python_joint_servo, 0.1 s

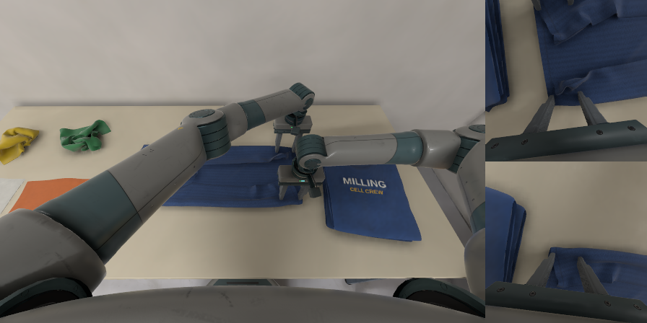R joints 67 42 -98 124 62 -81 86, 440 -174 828, 0 0 -100, 0 100 0, 57. L joints 68 -17 -82 40 65 -83 57, 653 -180 829, 0 0 -100, 0 100 0, 59. Torso joints 777. Base. Head 0 55. Camera 128 -3 1491, 57 0 -82, 0 -100 0
right.servo_j([1.174, 0.727, -1.713, 2.168, 1.087, -1.414, 1.505])
right.gripper.move(0.057)
left.servo_j([1.184, -0.297, -1.428, 0.694, 1.136, -1.448, 0.991])
left.gripper.move(0.059)
torso.move(0.777)
base.move(0.000, 0.000, 0.000)
head.move(0.001, 0.959)

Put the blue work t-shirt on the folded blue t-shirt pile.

right.servo_j([1.162, 0.715, -1.720, 2.155, 1.071, -1.413, 1.508])
left.servo_j([1.174, -0.298, -1.434, 0.684, 1.127, -1.431, 0.978])
